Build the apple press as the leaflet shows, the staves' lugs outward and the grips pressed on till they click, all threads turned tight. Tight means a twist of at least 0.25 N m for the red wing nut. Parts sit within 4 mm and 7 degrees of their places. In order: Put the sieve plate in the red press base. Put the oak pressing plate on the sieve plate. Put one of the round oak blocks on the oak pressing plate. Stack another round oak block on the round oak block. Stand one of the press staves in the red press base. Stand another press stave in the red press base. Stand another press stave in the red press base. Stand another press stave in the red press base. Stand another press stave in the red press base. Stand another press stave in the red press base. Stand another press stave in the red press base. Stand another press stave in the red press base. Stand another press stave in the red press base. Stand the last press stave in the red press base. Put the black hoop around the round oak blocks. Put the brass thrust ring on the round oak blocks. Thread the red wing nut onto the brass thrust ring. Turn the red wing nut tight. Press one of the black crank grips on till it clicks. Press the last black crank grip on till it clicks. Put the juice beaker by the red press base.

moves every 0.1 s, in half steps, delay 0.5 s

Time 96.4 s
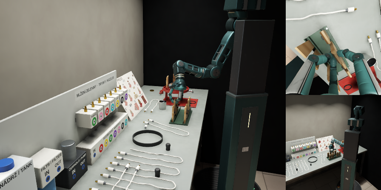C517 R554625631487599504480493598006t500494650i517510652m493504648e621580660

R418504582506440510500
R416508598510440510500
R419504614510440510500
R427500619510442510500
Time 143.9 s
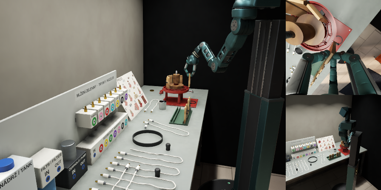C517 R595599718493600502595507470007t500481653i507504648m493504648e629570652

R482500507500502500500
R467502514
R461502518500502500500
R469504516
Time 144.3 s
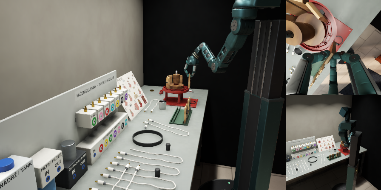C517 R595600718493600502595508470007t500481653i507504648m493504648e629570652

R479506511
R488506505500500500500
hold
hold
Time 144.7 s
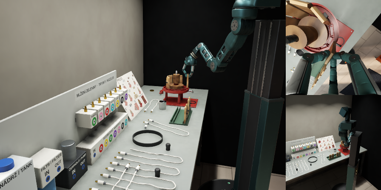C517 R590601720493600502595507469007t500481653i507504648m493504648e626568654

R502500500
hold
hold
R500502500
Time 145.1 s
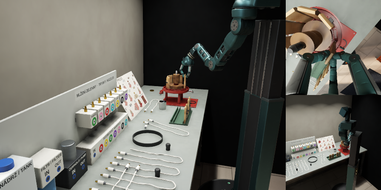C517 R587602722493600502595507469007t500481653i507504648m493504648e625567655

R500502502
R500506500
R500508500
R500512498
R500512500
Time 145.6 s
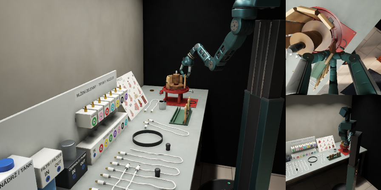C517 R587602722493600502595507468007t500481653i507504648m493504648e625567655

R500512500
R500512500
R500512500
R500512500
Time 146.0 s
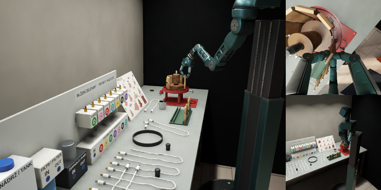C517 R587604722493600502595507468007t500481653i507504648m493504648e625567655

R500510500
R500506500
hold
hold
